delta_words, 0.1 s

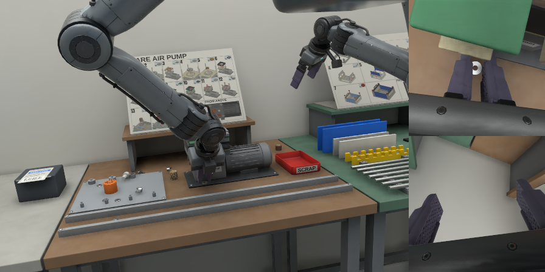R 346 133 1238, -23 79 57, -75 23 -62, 94. L -34 369 960, -14 83 54, 97 0 25, 16. Base. Camera 1268, -2 24 97, 100 9 0

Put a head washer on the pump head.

R down 1 near 1 tipaway 0 L right 3 up 32 near 30 tipaway 0 close 5 B500500500
